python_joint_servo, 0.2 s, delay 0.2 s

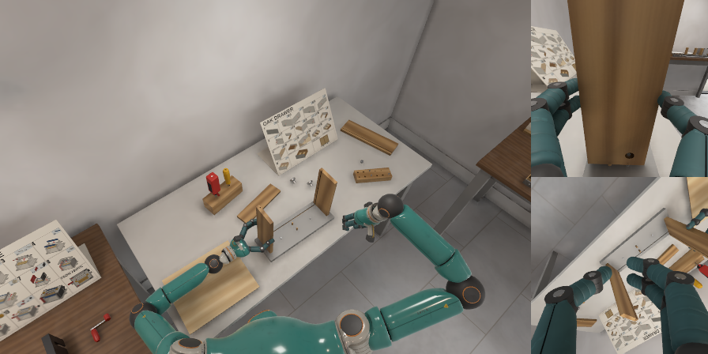R joints 92 110 -45 116 119 -85 -45, 415 -332 335, 27 23 -94, 9 96 26, 17, tips 0 -18 146, 12 17 146, -12 16 147. L joints 54 49 -50 109 124 -1 22, 527 -25 158, 47 -88 1, -88 -47 -1, 88, tips 0 54 146, 12 -52 147, -12 -52 147. Torso joints 430. Base. Camera -123 29 1403, 60 -6 -80, -13 -99 -2
right.servo_j([1.612, 1.912, -0.779, 2.027, 2.077, -1.482, -0.778])
right.gripper.move(0.017)
right.move_thumb(0.000, -0.018, 0.146)
right.move_index(0.012, 0.017, 0.146)
right.move_middle(-0.012, 0.016, 0.147)
left.servo_j([0.940, 0.858, -0.867, 1.902, 2.165, -0.012, 0.377])
left.gripper.move(0.088)
left.move_thumb(0.000, 0.054, 0.146)
left.move_index(0.012, -0.052, 0.147)
left.move_middle(-0.012, -0.052, 0.147)
torso.move(0.430)
base.move(0.000, 0.000, 0.000)

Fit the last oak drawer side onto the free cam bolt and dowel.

right.servo_j([1.613, 1.909, -0.779, 2.022, 2.076, -1.485, -0.779])
right.gripper.move(0.018)
left.servo_j([0.920, 0.838, -0.859, 1.883, 2.151, -0.020, 0.366])
left.gripper.move(0.073)
left.move_thumb(0.000, 0.010, 0.137)
left.move_index(0.012, -0.017, 0.142)
left.move_middle(-0.012, -0.016, 0.142)
